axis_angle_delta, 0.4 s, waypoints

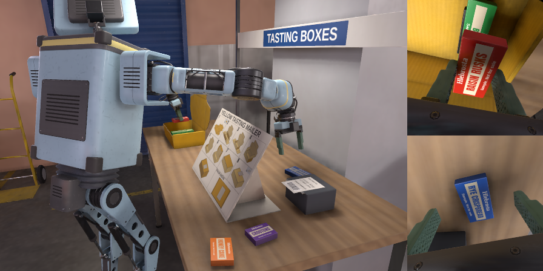R 370 -686 900, -15 -21 -97, 82 -57 0, 100. L 598 2 920, 20 -18 -96, 70 72 0, 47. Base. Camera -743 -861 1326, 84 44 -31, 46 -89 -4

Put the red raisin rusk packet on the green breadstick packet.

right position: -3.1 -3.6 -4.9; rotation: -0.02 -0.07 1.00 0.6; gripper: 8.5
left position: -0.2 -0.4 -5.2; rotation: -0.05 0.01 -1.00 1.0; gripper: 3.9
